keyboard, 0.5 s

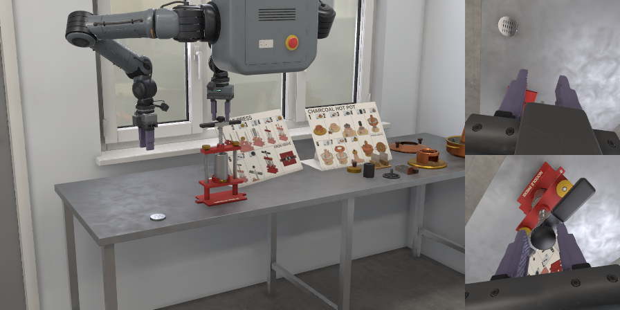R -46 442 2266, 0 100 1, -98 0 19, 40. L -314 523 2149, 0 100 0, -56 0 83, 42. Base. Camera 1529, 0 25 97, 100 0 0

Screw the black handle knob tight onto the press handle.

R> q23 x20
